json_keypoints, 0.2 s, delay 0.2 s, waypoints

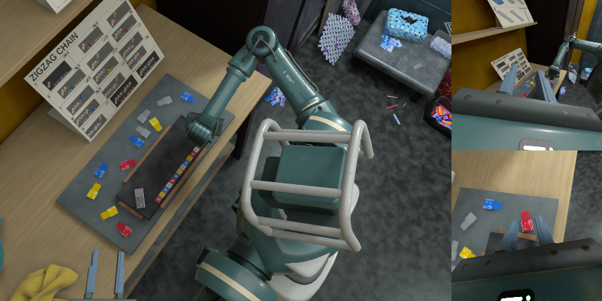R 403 -202 81, 24 -59 -77, -93 -37 -1, 32. L 283 313 471, 57 -82 -7, -79 -53 -31, 35. Base. Camera 92 279 1229, 16 -34 -93, -83 -56 6
{"right": {"points": [373.7, -130.4, 172.7, 427.2, -191.9, 80.8, 378.6, -211.5, 80.5]}, "left": {"points": [214.0, 411.2, 479.8, 260.9, 298.7, 462.9, 304.2, 327.5, 480.0]}, "base": [0.0, 0.0, 0.000]}

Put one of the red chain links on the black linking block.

{"right": {"points": [381.6, -139.0, 152.0, 435.5, -199.6, 59.8, 387.1, -219.7, 59.5]}, "left": {"points": [214.1, 411.6, 479.8, 261.0, 299.1, 462.9, 304.3, 327.9, 479.9]}, "base": [0.3, 0.2, 0.000]}
